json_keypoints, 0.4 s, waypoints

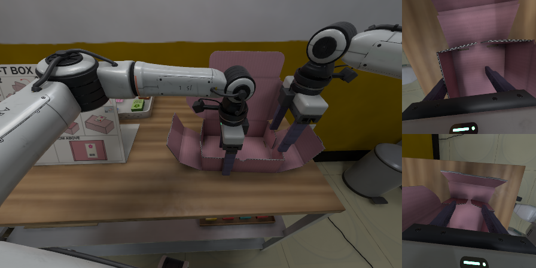R 513 -153 827, 3 1 -100, -99 -16 -3, 79. L 455 0 755, 0 -1 -100, 98 19 0, 99. Base. Head 12 46. Camera 145 17 1171, 69 14 -71, 20 -98 0
{"right": {"points": [510.2, -154.5, 946.7, 562.3, -145.5, 828.0, 464.2, -161.3, 825.4]}, "left": {"points": [454.8, 0.5, 874.7, 513.2, 10.9, 754.6, 396.4, -11.2, 754.8]}, "base": [0.0, 0.0, 0.000], "head": [0.201, 0.800]}

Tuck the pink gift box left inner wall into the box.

{"right": {"points": [512.0, -155.0, 932.8, 562.2, -146.5, 813.2, 463.4, -162.3, 812.4]}, "left": {"points": [436.8, 23.2, 908.0, 494.3, 28.9, 787.9, 379.3, 16.9, 788.0]}}
